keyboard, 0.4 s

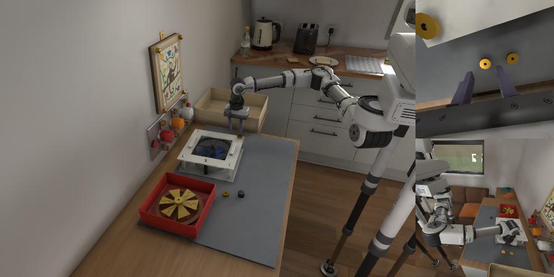R 133 723 1130, 0 100 0, -94 0 34, 40. Base. Camera 798, 0 57 82, 100 0 0

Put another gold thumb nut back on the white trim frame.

> f18 w1
